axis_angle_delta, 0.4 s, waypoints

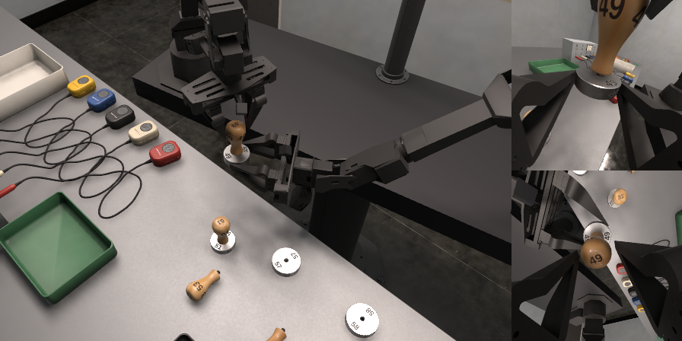R 372 -119 249, -1 1 -100, 91 -42 -1, 45. L 371 -113 173, 35 -94 -1, -94 -35 1, 48. Camera 796 194 756, -54 -35 -76, -53 85 -1

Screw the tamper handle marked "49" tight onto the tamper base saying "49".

right position: 0.0 0.0 -1.6; rotation: 0.01 -0.01 1.00 45.6
left position: 0.0 0.0 0.0; gripper: 3.8
